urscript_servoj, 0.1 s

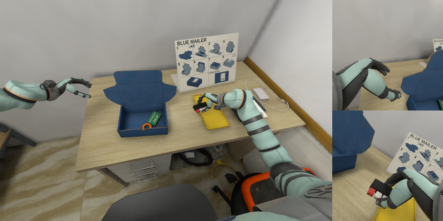R joints 15 35 1 101 -151 74 169, 507 -295 88, 6 34 -94, 99 9 10, 37, tips 13 13 104, 17 61 105, 3 63 105. L joints 87 72 -104 93 -8 6 164, 594 215 211, 6 -74 -67, -100 -9 0, 55, tips 13 -6 105, 18 -73 105, 4 -73 105. Torso joints 261. Base. Head -12 47. Camera 125 -16 620, 59 -14 -80, -21 -98 2
servoj([0.2538, 0.6185, 0.0112, 1.7677, -2.6272, 1.2923, 2.9485]) # right
rq_move(139) # right
set_thumb([0.013, 0.013, 0.104]) # right
set_index([0.017, 0.061, 0.105]) # right
set_middle([0.003, 0.063, 0.105]) # right
servoj([1.5223, 1.2632, -1.8127, 1.6145, -0.1464, 0.0962, 2.8546]) # left
rq_move(83) # left
set_thumb([0.013, -0.006, 0.105]) # left
set_index([0.018, -0.073, 0.105]) # left
set_middle([0.004, -0.073, 0.105]) # left
set_torso([0.261])
set_base([0.000, 0.000, 0.0000])
set_head([-0.2088, 0.8193])

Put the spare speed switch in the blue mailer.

servoj([0.2855, 0.5964, -0.0577, 1.8189, -2.4988, 1.2963, 2.8022]) # right
rq_move(186) # right
set_thumb([0.015, 0.038, 0.098]) # right
set_index([0.017, 0.045, 0.101]) # right
set_middle([0.003, 0.053, 0.103]) # right
servoj([1.5220, 1.2618, -1.8127, 1.6123, -0.1464, 0.0971, 2.8545]) # left
rq_move(82) # left
set_thumb([0.013, -0.005, 0.105]) # left
set_index([0.018, -0.074, 0.106]) # left
set_middle([0.004, -0.074, 0.105]) # left
set_base([0.000, 0.000, -0.0002])
